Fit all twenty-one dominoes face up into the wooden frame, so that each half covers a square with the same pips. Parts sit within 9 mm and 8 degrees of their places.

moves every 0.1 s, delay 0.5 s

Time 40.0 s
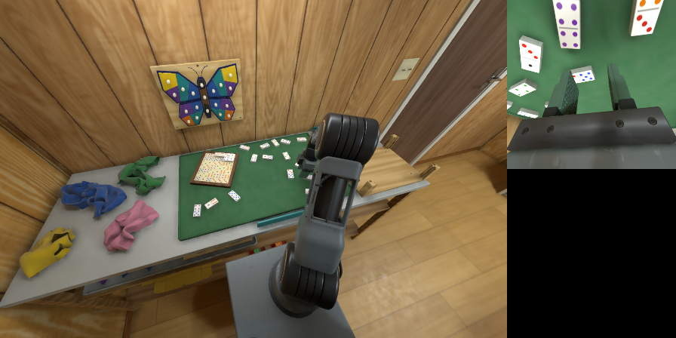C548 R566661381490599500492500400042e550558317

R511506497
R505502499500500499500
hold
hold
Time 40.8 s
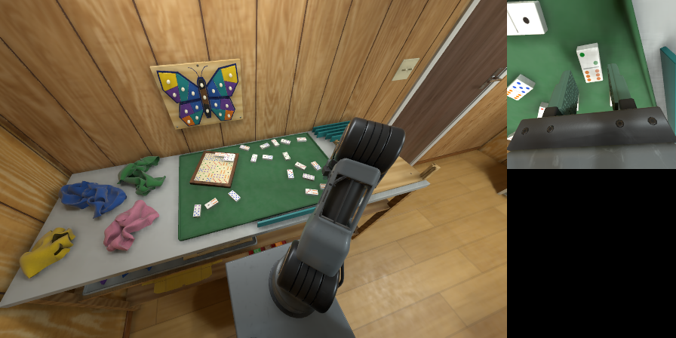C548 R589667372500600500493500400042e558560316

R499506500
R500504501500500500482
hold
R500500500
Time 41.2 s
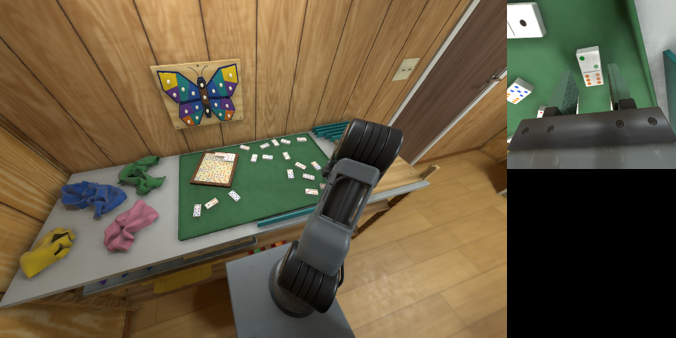C548 R589670372500600499493499400039e559561318

hold
R500499500
R500492500
R499483500500500500490
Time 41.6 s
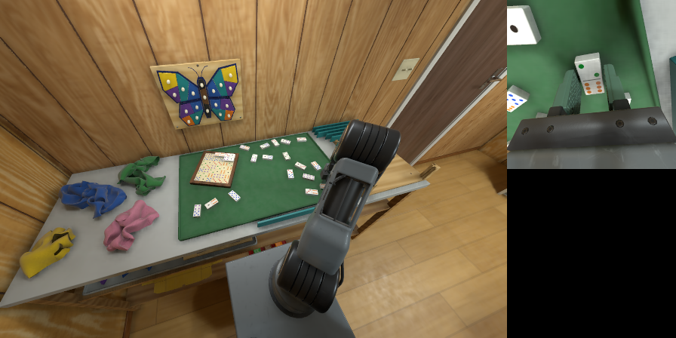C548 R589673372500600499493499400028e560563319

R492478502
R483477505500500500500
R471477508
R460479511
R449487515500501500500
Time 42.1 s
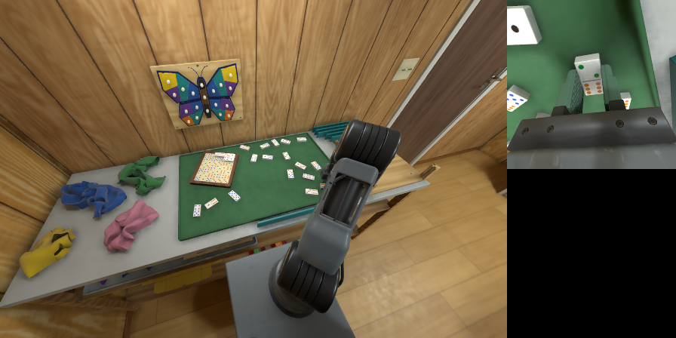C548 R589671372500600500493500400027e559561317

R443496517
R440500517
R440500518500501501500
R439500518
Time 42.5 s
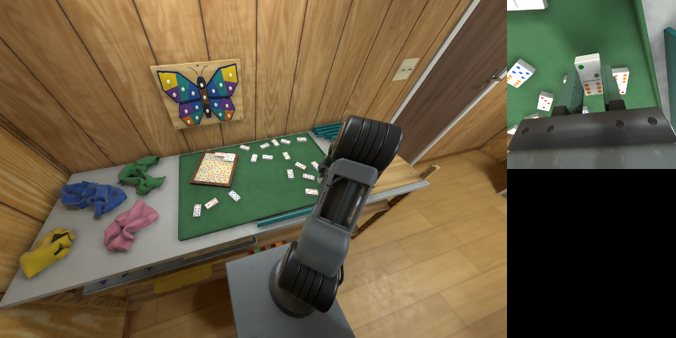C548 R580661375500600500493500400027e551556314

R440501518
R440501518
R440500518501501501500
R439500518
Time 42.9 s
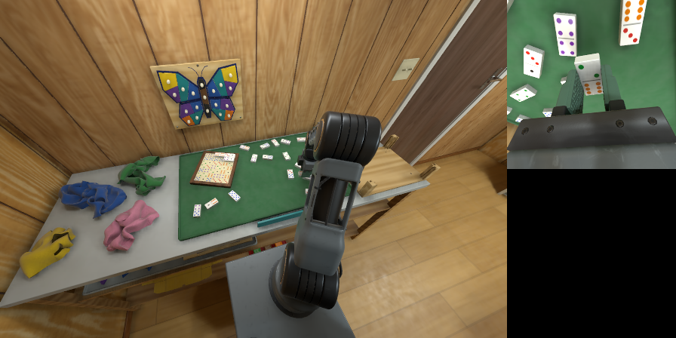C548 R555658382500600499492499400027e540556317

R439500518500501500500
R440500518
R440500518
R440501518501501501500
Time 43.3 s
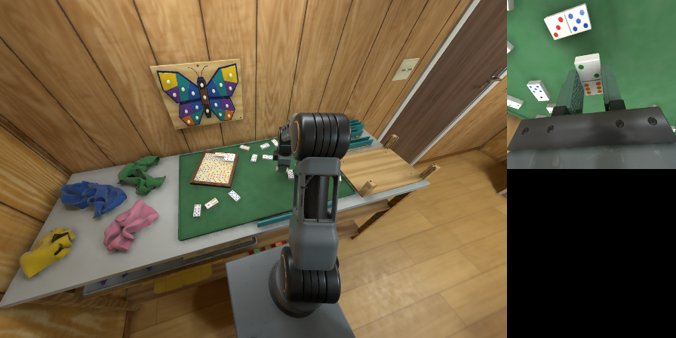C548 R528659390500600499491499400027e529559322

R441503518
R446505517
R452507515
R462509512500501501500
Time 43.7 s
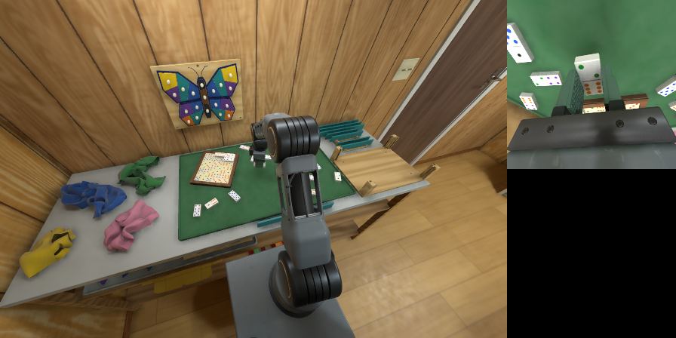C548 R501658397501600499490499401027e517566327

R472510509
R483508506
R491505503500500500500
R497502501
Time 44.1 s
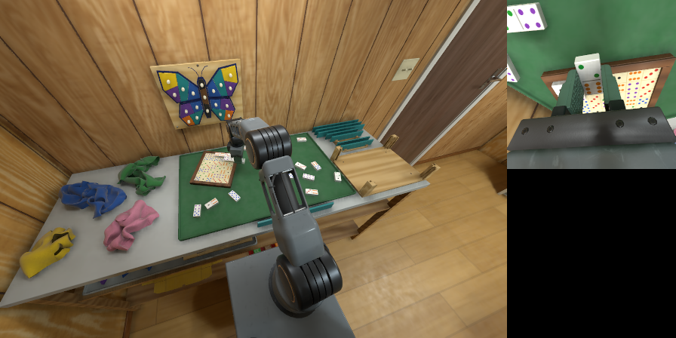C548 R477660405500600499489500401027e506578333

hold
R500500500
hold
R500501500
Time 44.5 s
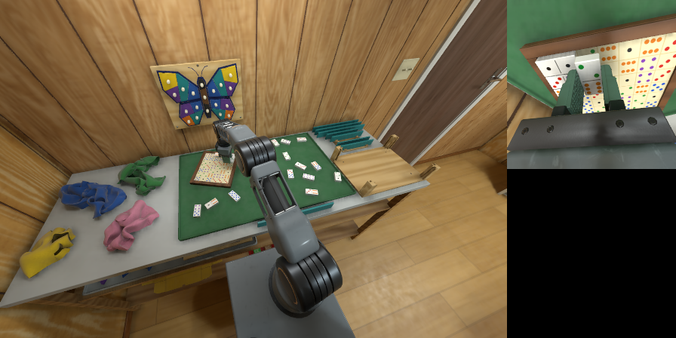C548 R466664408500600499488499401027e501587336

R500505500
R500509500
R501509501
R502507501
R502504501
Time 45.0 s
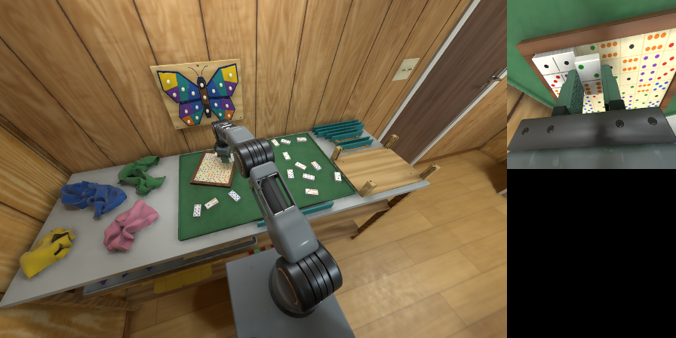C548 R465664408500600499488499401027e501587336

R501502501
R500501501
R500501500500499500511
hold
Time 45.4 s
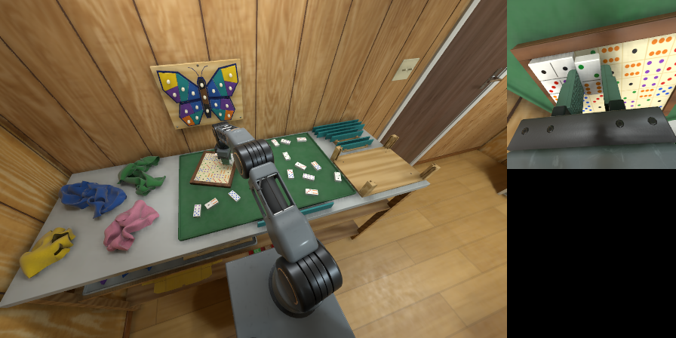C548 R465668408500600499488499401027e501589337

R500500500
hold
hold
hold
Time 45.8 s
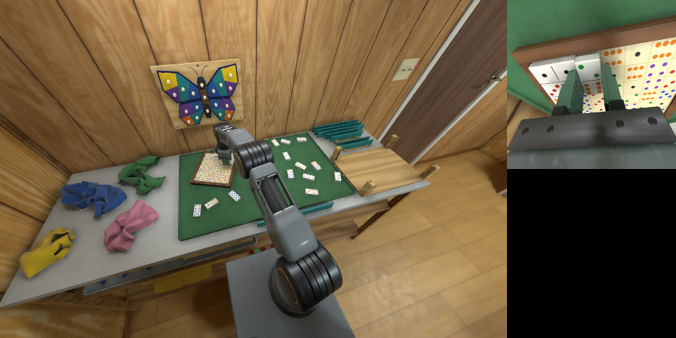C548 R466669408500600499488499401027e501590337

R500499500
R500495500
R502489500500500500533
R508484498
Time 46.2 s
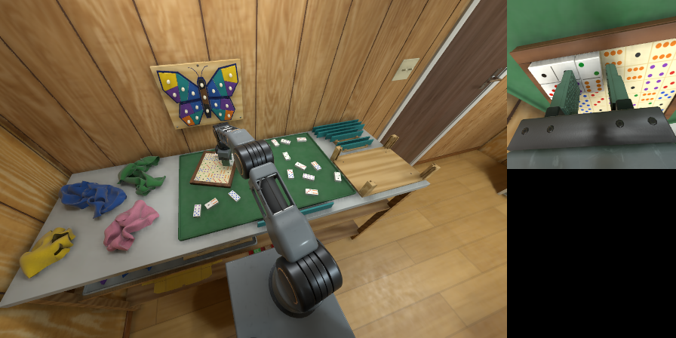C548 R466669408500600499489499401038e501590337

R516483497
R527488495500499500500
R538496492500498500500
R549500490500498500500
R556500489500498500500
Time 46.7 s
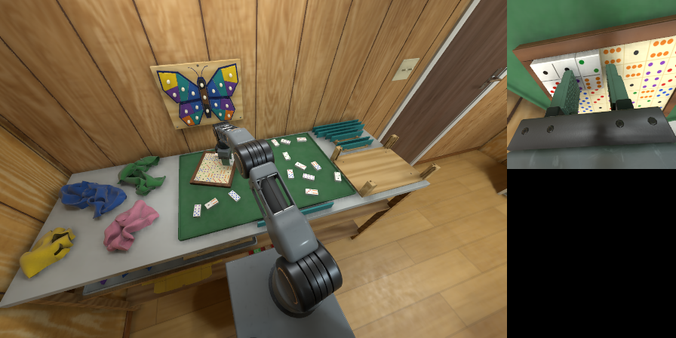C548 R466666408500600499489499401038e502587336

R558499488500498500500
R558499488500498500500
R558500488500498499500
R558500488499498499500
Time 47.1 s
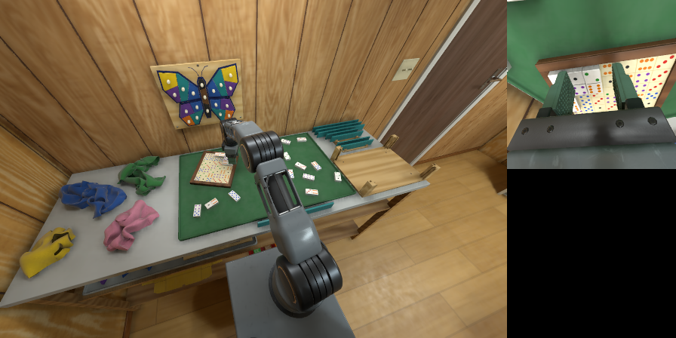C548 R480662406500600499490499400061e510576333

R558501488499497499500
R557503489
R552504490500498500500
R546506491500498500500
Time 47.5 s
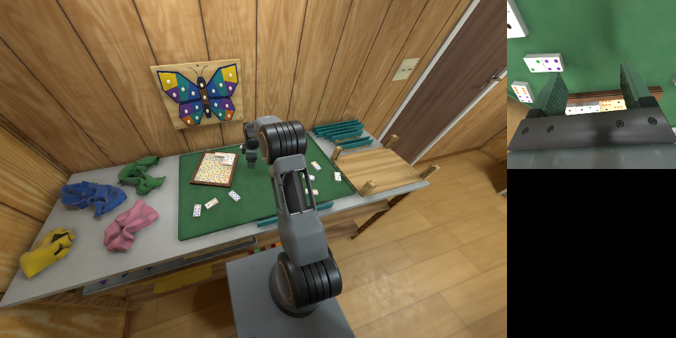C548 R505661401499600500494500400071e522566329

R536508492
R527509494500499499500
R517508497
R509505499
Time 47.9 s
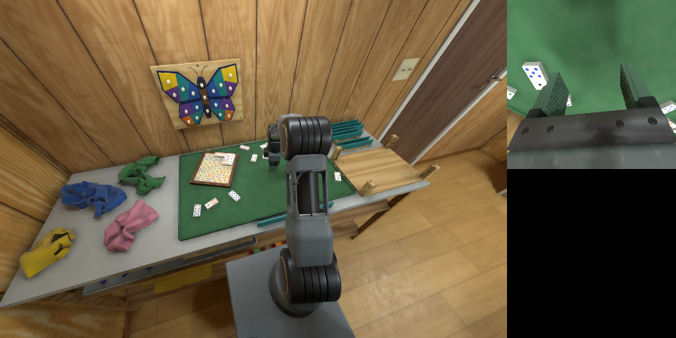C548 R530662395500600499497499400071e533563326

R504503500500500500500
R501501500
hold
hold
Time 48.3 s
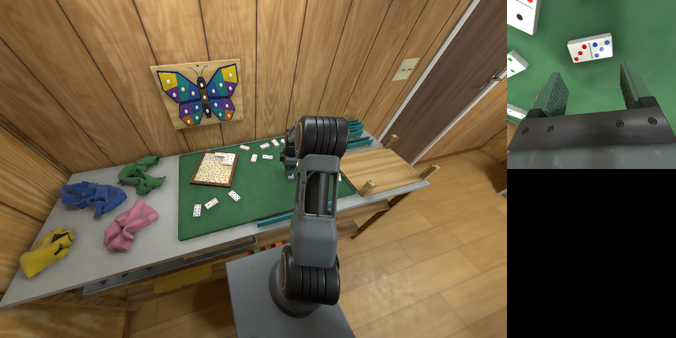C548 R545666392500600500499500400071e539563326

R500506499500500500496
R500513499
R500514500
R499510500
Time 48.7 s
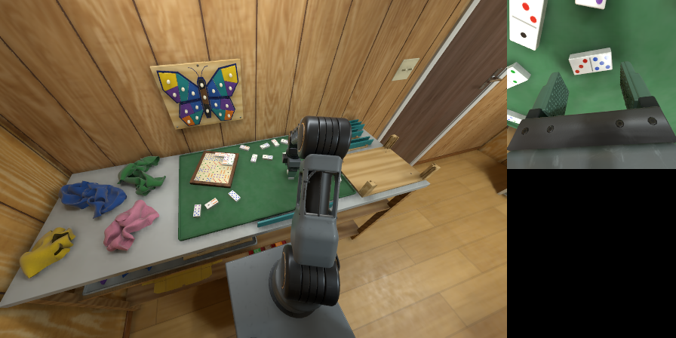C548 R547667392500600500499500400071e539563326

R499506500
R500504500500500500482
hold
hold
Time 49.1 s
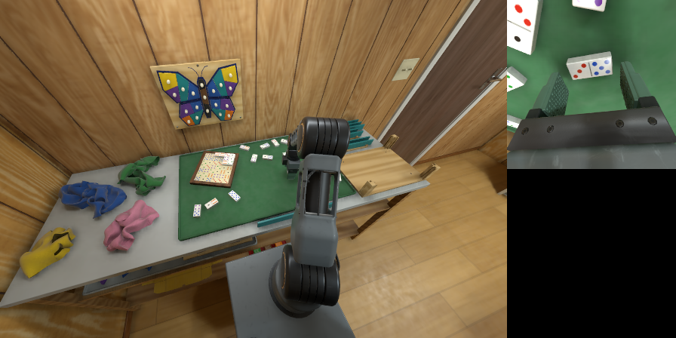C548 R547671392500600499499499400068e539565328

R500500500
R500499500
R500492500
R499483500500499500490
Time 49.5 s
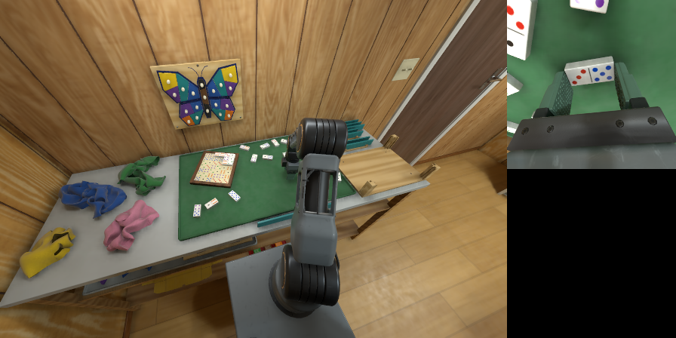C548 R547673392500600500499500400056e539566329

R494478501500494500500
R487476503500487500500
R476477505500478500500
R467479507500469500500
R459488510500461500500
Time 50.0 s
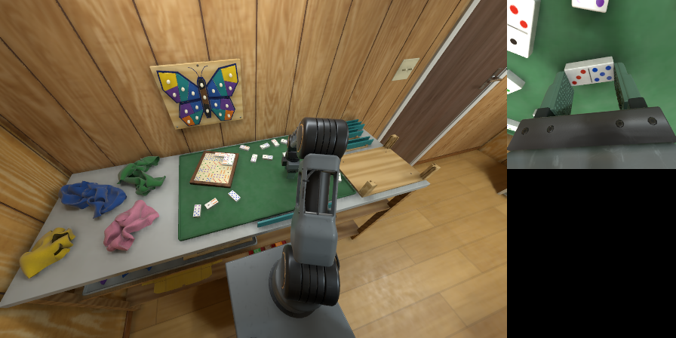C548 R546669392500600500500500400056e539564327

R454496511500455500500
R451500511499453500500
R451500511500453500500
R452500511500453500500
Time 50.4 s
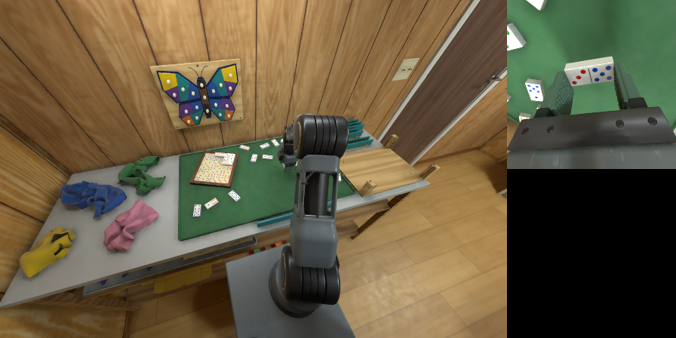C548 R537660394500600500532500405056e534561324

R451500512500452500500
R451500512500452501500
R452500511500453501500
R452500511500453500500
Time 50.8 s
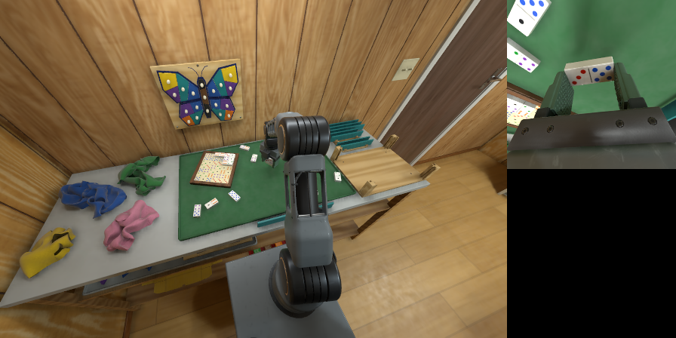C548 R516658399500600500585500448056e525564327

R451501511500453500500
R451501512500453500500
R452502512501453501500
R456505510501457501500
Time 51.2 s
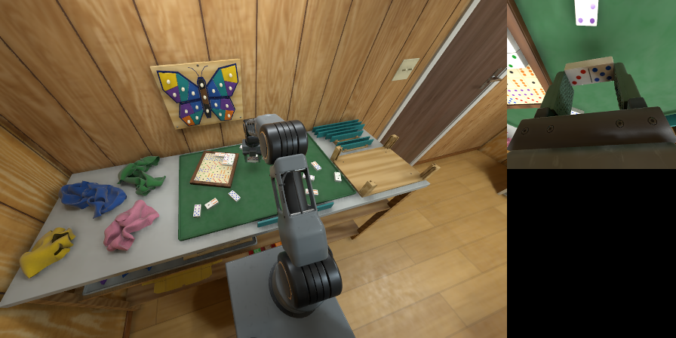C548 R494659404500600499598501518056e516571331

R461507509500462500500
R469508507500470500500
R478509505500478501500
R486507504500486501500
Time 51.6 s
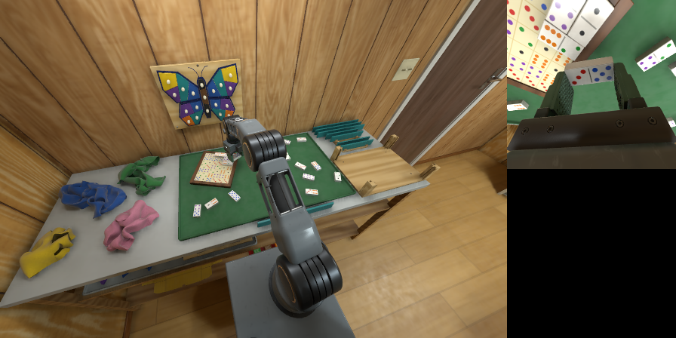C548 R473659409500600499562501579056e505582335

R492506503501492500500
R497503501
hold
hold
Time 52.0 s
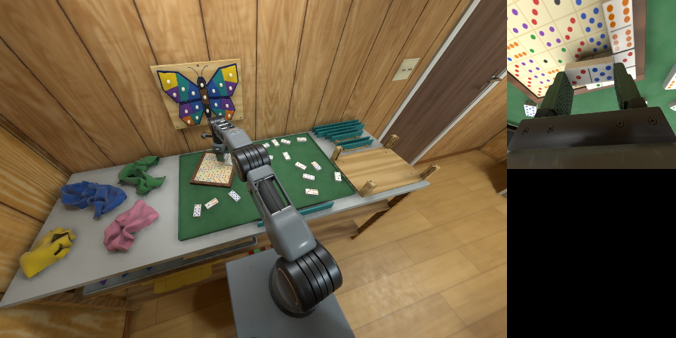C548 R459663412500600499519501598056e498597338

hold
R500504500499500500500
R501509500
R502509501
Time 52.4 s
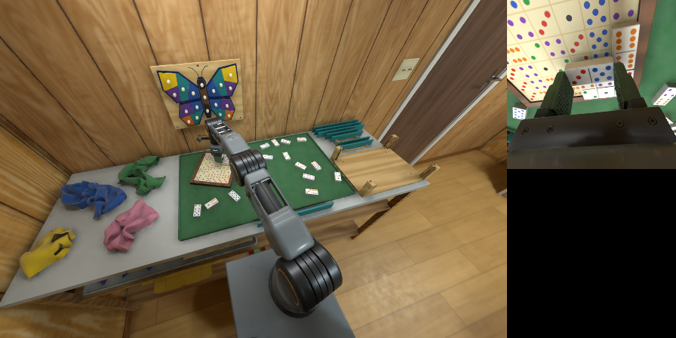C548 R457664413500600500512500599056e497601339

R502507501
R502505501
R501503501
hold
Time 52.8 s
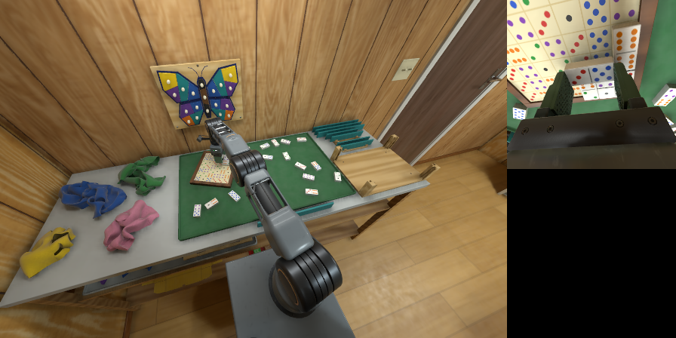C548 R457666412500600499512501599056e497602339

R500501500500500500511
hold
hold
hold
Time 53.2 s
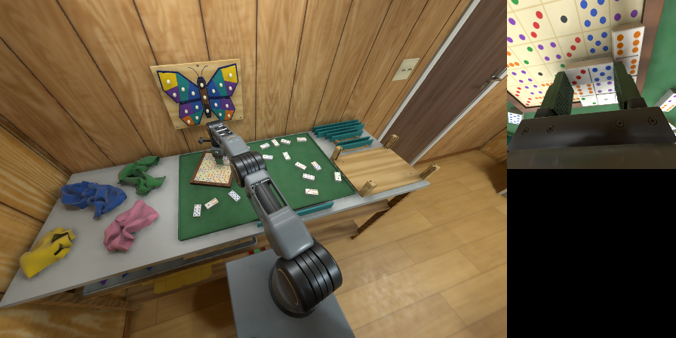C548 R457669413500600499512501599056e497604339

hold
hold
R500499500
R500494500
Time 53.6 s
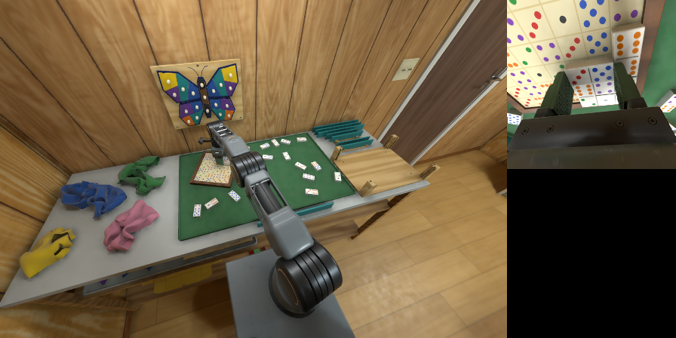C548 R457669413500600499512501599056e497604340

R501489500500500500475
R508484498500501499500
R517482496499501497500
R530486493499501494500
R541494490499502491500
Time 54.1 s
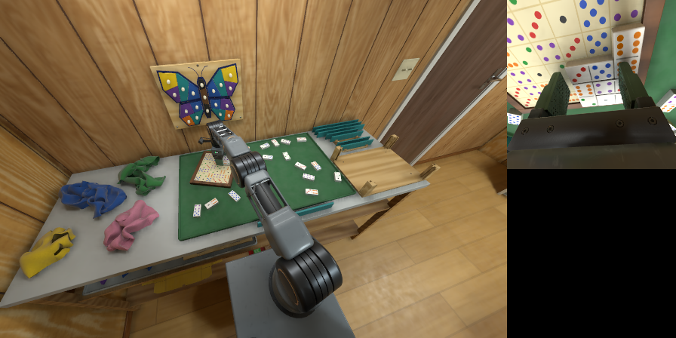C548 R457669413500600499512501599067e497603339

R552498488498503489500
R559498487498504487500
R562498486498504486500
R561497485498503487500
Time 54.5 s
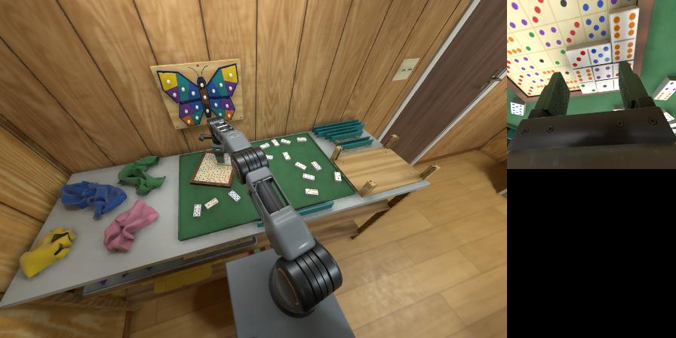C548 R463662412503600498513501599062e500593338

R562497486497503487500
R562498486497504486500
R562498486497504486500
R562498486497503486500
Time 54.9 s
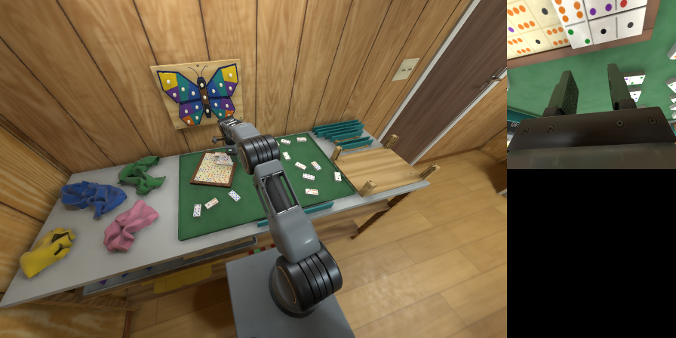C548 R483661407517598496517501598042e505583335

R562498487496504487500
R562498487496504487500
R562499486496503487500
R561500486496503487500
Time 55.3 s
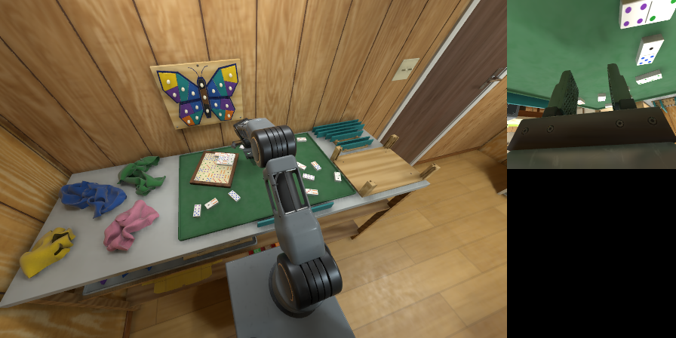C548 R513660400538592490523501597042e516572332

R556503488497504488500
R550506489497503489500
R539508492497502491500
R529509494498502493500
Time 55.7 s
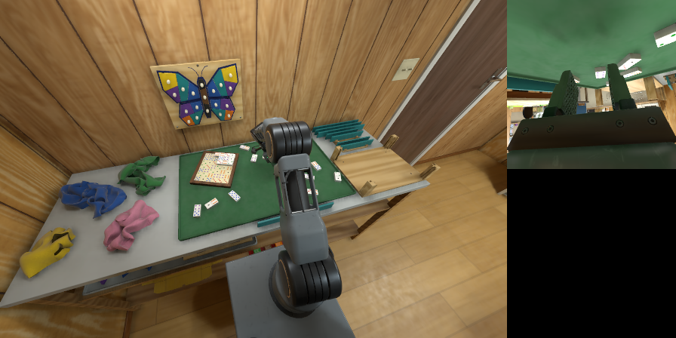C548 R540659394554583483528501596042e525570332

R518508497499501496500
R510505498499500498500
R505503499
R502501500500500499500
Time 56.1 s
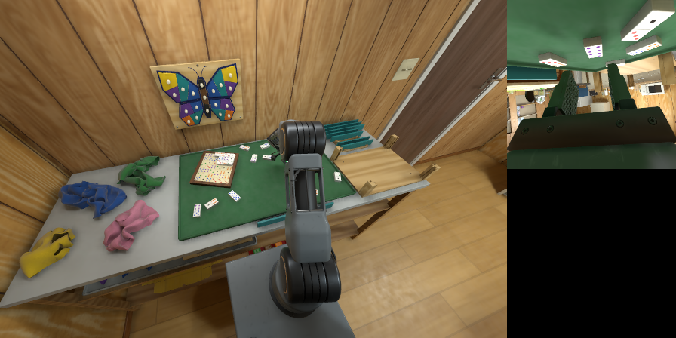C548 R563660388566572477532501595042e532571334

hold
R499500500
hold
hold
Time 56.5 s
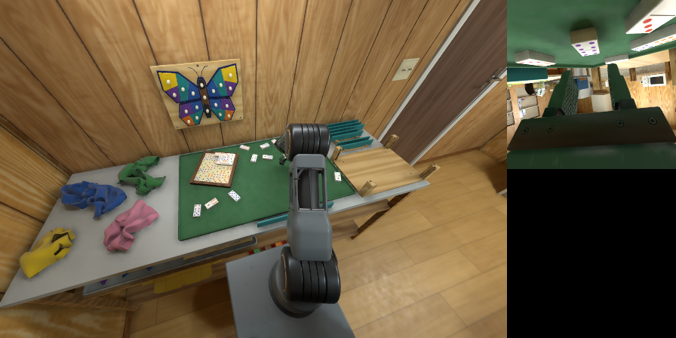C548 R571663387569568474534501594042e534573335

R500507500500500500496
R500513500
R500513500
R500510500
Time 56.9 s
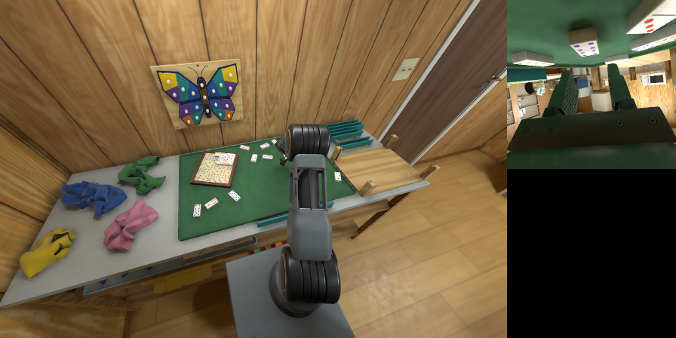C548 R571663387570567475534501594042e534574335

R500507500
R500504500500500500482
hold
hold
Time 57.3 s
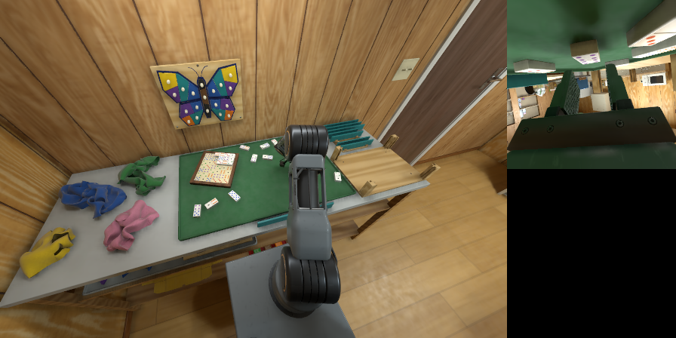C548 R571668387570567475534501594038e534576337

hold
R500499500
R500492500
R498484501501501501490
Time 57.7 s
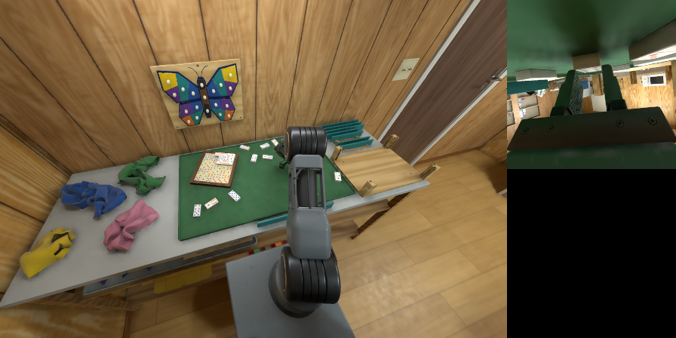C548 R571670387570567474534501594027e534577338

R491477502505505502500
R483474505509510502500
R470472509514517504500
R458474512519524506500
R446483515523530509500
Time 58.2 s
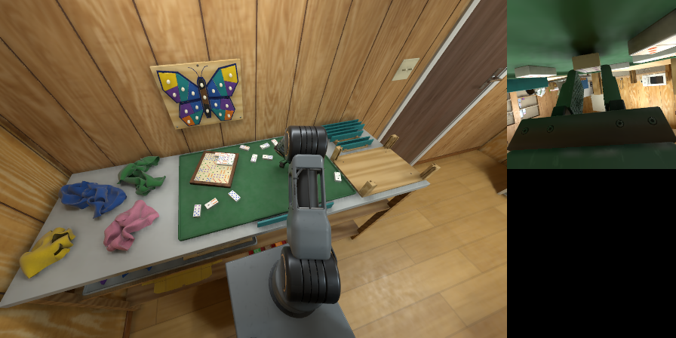C548 R570666387569568475534500594027e534575336

R439491518524535511500
R436496519523539512500
R435498519521541512500
R436499519518541513500
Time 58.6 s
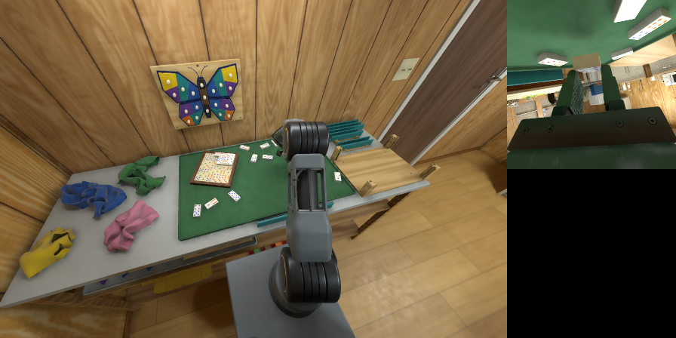C548 R558655391559577474557484581027e531569332

R435500519515541515500
R435501519512541516500
R435502519509542517500
R435502519506542519500
